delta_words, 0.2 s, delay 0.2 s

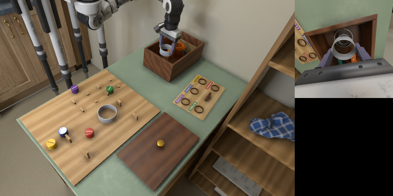R 147 627 898, -1 100 -1, -73 0 68, 68. Base. Camera 770, 5 76 65, 100 -7 0

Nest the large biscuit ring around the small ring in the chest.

R right 3 down 63 away 1 tipaway 0 close 2
